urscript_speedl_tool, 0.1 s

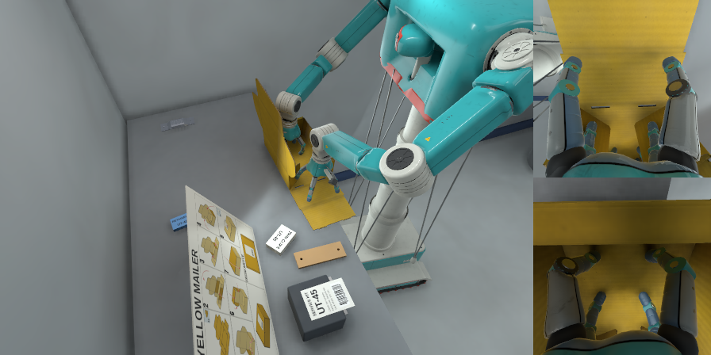R 37 875 909, 1 100 -1, 90 -1 -43, 79, tips 0 -46 123, 48 0 123, 0 46 123, -45 0 123. L 122 855 715, -5 100 2, -42 -1 -91, 126, tips 0 73 123, 73 0 123, 0 -69 124, -70 0 124. Base. Camera 891, -4 75 66, 100 6 0

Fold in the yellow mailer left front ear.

speedl(in_tool([0.000, 0.000, 0.000, 0.00, 0.00, 0.00]), a=5) # right
rq_move(95) # right
set_thumb([0.000, 0.000, 0.000]) # right
set_index([0.000, 0.000, 0.000]) # right
set_middle([0.000, 0.000, 0.000]) # right
set_ring([0.000, 0.000, 0.000]) # right
speedl(in_tool([-0.040, -0.078, 0.001, 0.00, 0.00, 0.00]), a=5) # left
rq_move(1) # left
set_thumb([0.000, 0.000, 0.000]) # left
set_index([0.000, 0.000, 0.000]) # left
set_middle([0.000, -0.011, -0.003]) # left
set_ring([-0.011, 0.000, -0.008]) # left
set_base([0.000, 0.000, 0.00])
